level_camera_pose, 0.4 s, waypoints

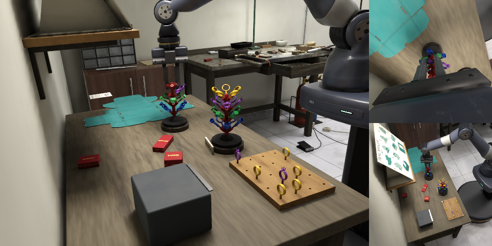R -53 215 899, 0 100 -2, 100 0 7, 21. Base. Camera 1151, -2 36 93, 100 6 0
R487554475500600498600500507021 B500500500

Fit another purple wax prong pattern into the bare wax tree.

R487554475499600499600501507027
